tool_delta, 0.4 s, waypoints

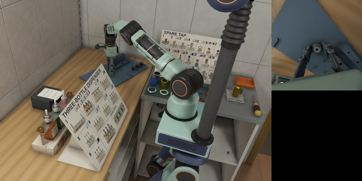R -115 839 1425, 0 100 0, -34 0 94, 46. Base. Camera 1722, 4 57 82, 100 -7 0

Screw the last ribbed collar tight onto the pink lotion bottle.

R500500499500500500481 B500500500
